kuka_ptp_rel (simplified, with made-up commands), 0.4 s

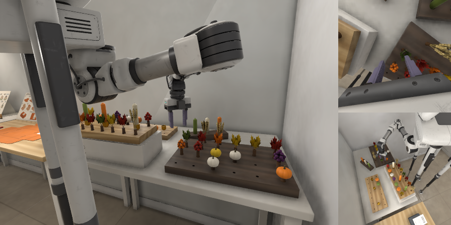R joints 70 102 -91 136 -83 80 -4, 575 -10 151, 1 1 -100, 93 -36 0, 54. Torso joints 677. Base. Camera 49 -531 382, 65 72 -23, 73 -68 -5

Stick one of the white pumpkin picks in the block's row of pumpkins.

PTP_REL {A1 16.41, A2 -0.48, A3 0.36, A4 -0.04, A5 0.06, A6 0.63, A7 -16.39}
